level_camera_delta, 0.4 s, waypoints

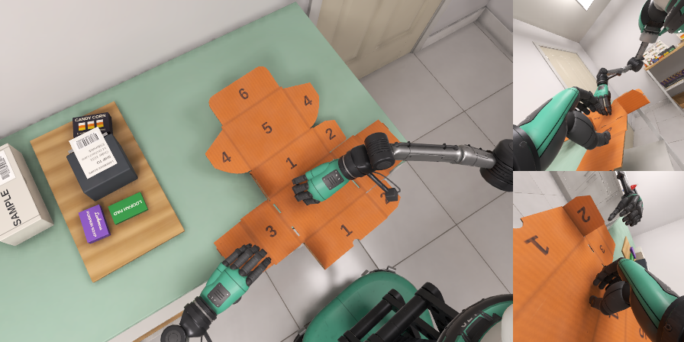R 156 943 300, -27 93 24, -76 -5 -65, 20, tips 14 29 125, 21 64 126, 4 64 126, -12 65 122, -28 67 109. L 22 893 103, 54 65 54, -46 76 -45, 49, tips 15 -15 124, 21 -79 125, 4 -81 125, -13 -81 122, -28 -83 109. Base. Camera 962, 2 94 35, 100 -2 0

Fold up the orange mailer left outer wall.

R500514501500500497507t501499500i502513502m500500500l500501500 L443542499502495497503t500502500i500499500m500500500r500500500l500500500 B500500500
